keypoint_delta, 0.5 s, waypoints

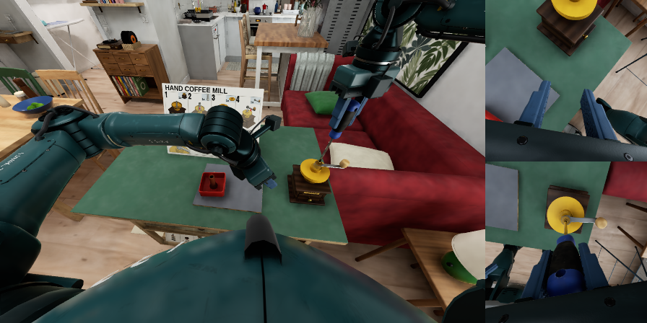R 243 229 338, 0 100 -3, 96 1 28, 32. L 64 340 251, 47 86 19, 39 0 -92, 40. Base. Head 5 48. Camera 1395, 0 74 67, 100 0 0

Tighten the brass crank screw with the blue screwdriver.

R503506500526499525461499477 L500500500
